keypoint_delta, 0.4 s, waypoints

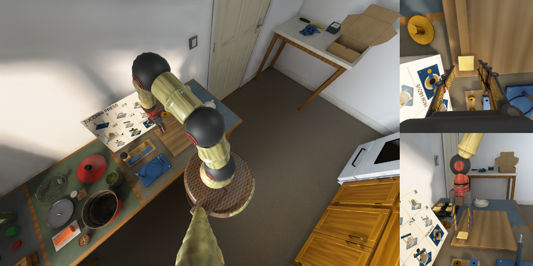R -299 913 490, 0 100 0, 62 0 -79, 59. Base. Camera 986, 0 90 44, 100 0 0

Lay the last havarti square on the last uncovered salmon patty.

R503532504500500499499500499 B500500500
